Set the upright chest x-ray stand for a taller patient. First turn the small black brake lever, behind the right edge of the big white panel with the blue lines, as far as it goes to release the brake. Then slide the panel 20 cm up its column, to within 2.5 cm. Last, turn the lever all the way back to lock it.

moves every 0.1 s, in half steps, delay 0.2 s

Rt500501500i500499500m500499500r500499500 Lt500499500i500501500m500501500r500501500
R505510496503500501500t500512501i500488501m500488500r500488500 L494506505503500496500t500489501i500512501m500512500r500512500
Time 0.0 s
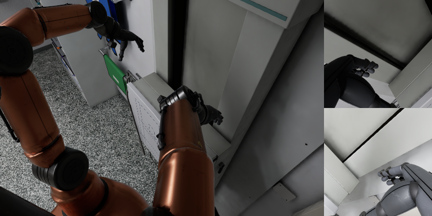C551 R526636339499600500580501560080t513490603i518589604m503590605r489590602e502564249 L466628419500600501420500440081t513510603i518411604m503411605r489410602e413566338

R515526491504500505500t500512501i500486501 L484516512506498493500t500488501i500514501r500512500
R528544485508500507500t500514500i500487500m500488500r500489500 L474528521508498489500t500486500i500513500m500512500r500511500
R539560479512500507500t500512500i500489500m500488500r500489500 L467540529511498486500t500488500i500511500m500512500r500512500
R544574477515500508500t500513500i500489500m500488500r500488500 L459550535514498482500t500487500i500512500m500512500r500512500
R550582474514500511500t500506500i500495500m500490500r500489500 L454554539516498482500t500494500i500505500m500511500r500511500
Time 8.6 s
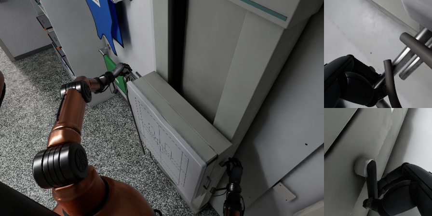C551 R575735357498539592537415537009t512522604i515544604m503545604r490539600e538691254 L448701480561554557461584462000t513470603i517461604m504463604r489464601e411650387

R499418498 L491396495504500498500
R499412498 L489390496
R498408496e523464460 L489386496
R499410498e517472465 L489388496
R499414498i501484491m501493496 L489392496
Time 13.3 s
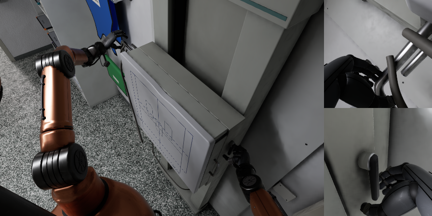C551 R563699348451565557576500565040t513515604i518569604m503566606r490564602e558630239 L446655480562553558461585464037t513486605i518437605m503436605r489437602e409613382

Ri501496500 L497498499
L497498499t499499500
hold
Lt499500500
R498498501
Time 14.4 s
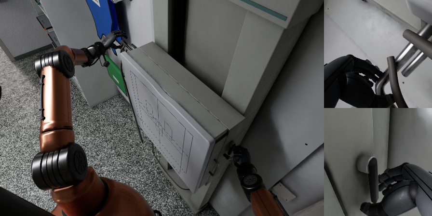C551 R564698348451565557576500565031t512517605i518560605m503561605r489561602e558629239 L446655480562553558461585464035t513484604i518437605m503437605r489437602e409613382

Rt500505500i500494500m500495500r500494500
Rt500505500i500495500m500495500r500494500
Rt500505500i500494500m500495500r500494500
R498500501t500505500i500494500m500500499r500494500
Rt500505500i500499500r500494500 Lt499501501
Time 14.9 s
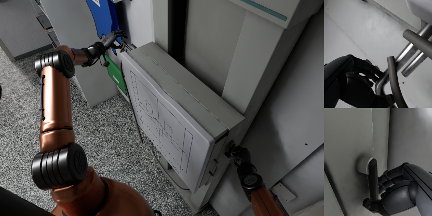C551 R564697348451565558576500565017t513524605i517554606m503554606r489553602e558629239 L446655480562553558461585464035t513484604i518437605m503437605r489437602e409613382

Rt500505498i500496498m500497499
Rt502517493i500488495m501493498r501496498
Rt503528486i499481492m501490497r501493497
Rt504533483i499479491m501489496r501492496
Rt504532484 Lt499500499
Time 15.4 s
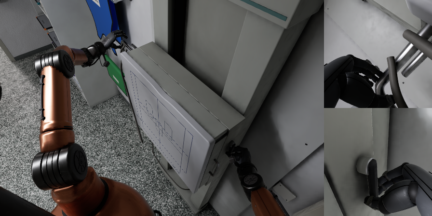C551 R564697348451566558576500565011t513528604i518551605m503552605r489548603e558629239 L446655480562553558461585464036t512485605i518437605m503437605r489437602e409613382

R495500494
R489500492i500481492
R485500487i500481491m500489495 Lt499499500
R478498486
R473494486t503528485m500486494r501497499
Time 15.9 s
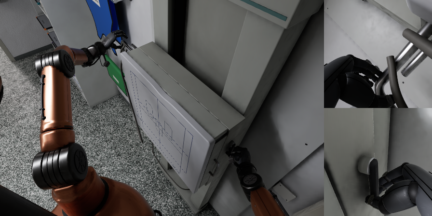C551 R564698348452566558576499565009t512529604i517550606m504552605r489549603e558629239 L446655480562553558461585463036t513485604i518437605m503437605r489437602e409613382

R471492485
R468490484t502527484i496477490m500485494
R468490484
hold
Rt503520489i498477492m500485495
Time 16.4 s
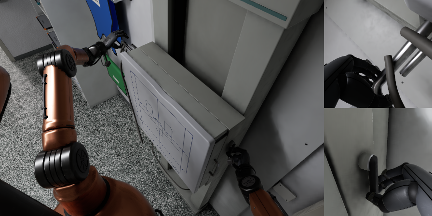C551 R563698347452566558577500563009t514534603i520556607m504557607r490541600e558627238 L447656481561553558461585463035t513484605i518437605m503437605r489437602e409613382

R481496493t501508497i499489498m500492498
R488498497t500498501i500499500m500499500r500501500
R495500503t500497501i501502500m500502500r500503500 Lt498501499
R502500508t500495500i501503499m501503499r500505500
R504502509t500481501i500509498m501509498r500520502 Lt500501500
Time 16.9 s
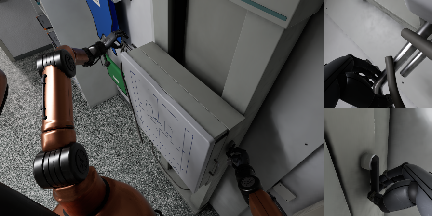C551 R562697346452566558577500564011t513536602i518559607m504561608r490542600e558627237 L447655480561553558461585464035t513484605i518437605m503437605r489437602e409613382

Rm500508498
R500500504t500486502i499509499m499501499
Ri499505499r499507500 L500500500t500499500
R498498501
R503494496t500499500i500501500m500498500 L492494497
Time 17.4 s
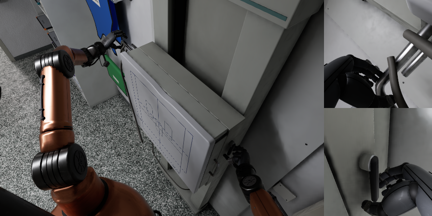C551 R563698347451566557576500565037t513517604i518566605m504568606r490561602e558629238 L446655480562553558461585464036t513485604i518437605m503437605r489437602e409613382

R507490488 L486490493
R512482474i501497501 L474482482
R516474459t500495500i501500501m500504500r500504500 L462474471t500504500i500496500m500496500r500496500
R515466442t500491500i500505501m500508500r500509500 L450468460t500510500i500490500m500490500r500490500
R509466430i500506500 L444466451
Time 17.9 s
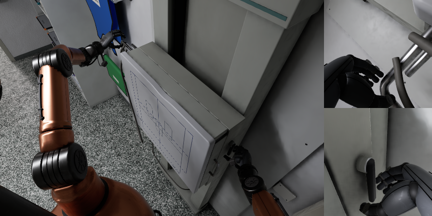C551 R564696345451566557576500565039t513515605i517568605m504565606r489565602e558628236 L443653478562553558461585464035t513485604i518437605m503437605r489437602e407610381

R500470425 L439468447r500494500
R491476425 L444474447
R486484438 L454482455
R487490453 L467488467
R492496473 L481494483
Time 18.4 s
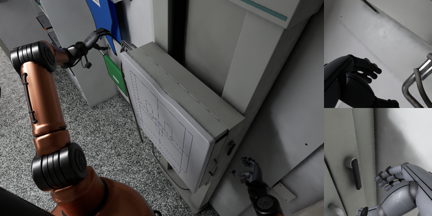C551 R566688327451566558576500565054t513506605i518573605m504572606r489574602e554622218 L429645466561553558461585464054t513494604i518427605m503427605r489427602e401598372

L493498494
R500500500 L500500500
hold
hold
hold
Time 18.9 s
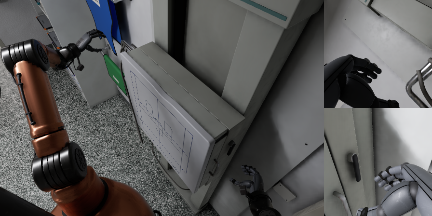C551 R564686321451565558576500565054t513506605i518573605m504573606r489574602e552621211 L424644461562553558461585464055t513494604i518427605m503427605r489427602e399595370

hold
R502500499
hold
hold
hold
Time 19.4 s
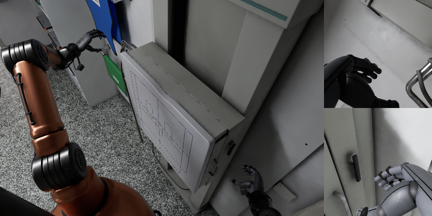C551 R564686321451565558576500565054t513506605i518573605m504573606r489574602e552621211 L424644461562553558461585464055t513494604i518427605m503427605r489427602e399595370

hold
hold
hold
hold
hold
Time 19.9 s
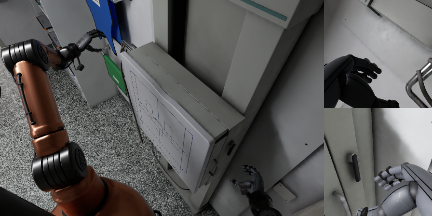C551 R565686320451565558576500565054t513506605i518573605m504573606r489574602e552621211 L424644461562553558461585464055t513494604i518427605m503427605r489427602e399595370

hold
hold
hold
hold
hold
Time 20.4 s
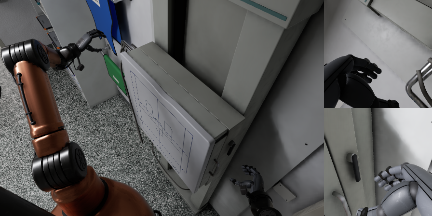C551 R565686321451565558576500565054t513506605i518573605m504573606r489574602e552621211 L424644461562553558461585464055t513494604i518427605m503427605r489427602e399595370

done
